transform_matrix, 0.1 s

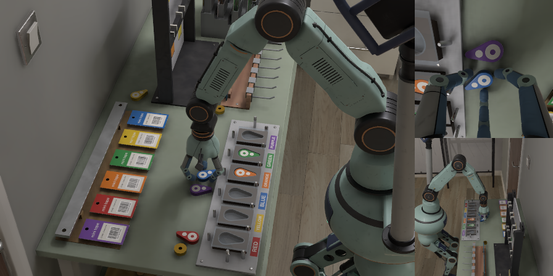R 408 -21 818, 0 1 -100, 91 -42 0, 45, tips 0 -31 147, 26 15 147, -26 16 147. Base. Camera 163 1198 2121, 14 -72 -68, -98 -18 0
matrix: 0.421 0.907 0.003 0.408 0.907 -0.421 0.005 -0.021 0.006 0.001 -1.000 0.818; gripper: 0.045; thumb: 0.000 -0.031 0.147; index: 0.026 0.015 0.147; middle: -0.026 0.016 0.147
base: 0.000 0.000 0.000

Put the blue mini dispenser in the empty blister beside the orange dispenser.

matrix: 0.422 0.906 0.004 0.408 0.906 -0.422 0.004 -0.020 0.005 0.002 -1.000 0.816; index: 0.027 0.015 0.147
